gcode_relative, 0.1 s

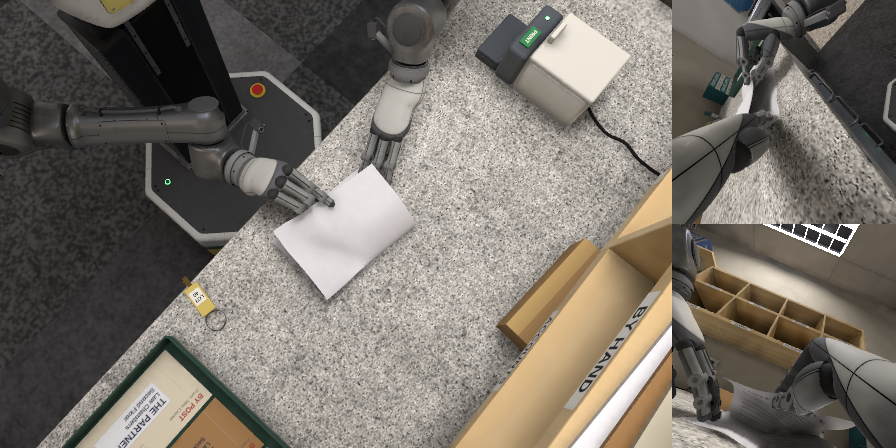R 445 -63 64, 92 24 -29, 32 -7 95, 0, tips 17 40 136, 18 54 135, 7 48 68, -12 47 60. L 454 129 -6, 29 11 -95, -20 98 5, 40, tips 30 -104 101, 29 -155 105, 5 -166 110, -19 -156 105. Camera 623 -233 953, -15 17 -97, 75 66 -1

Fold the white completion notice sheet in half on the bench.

T1 G91 G1 X-0.3 Y-1.0 Z-0.9 A0.0 B0.0 C0.6 S0.0
T2 G91 G1 X0.0 Y0.0 Z0.0 A0.0 B0.0 C0.0 S37.6
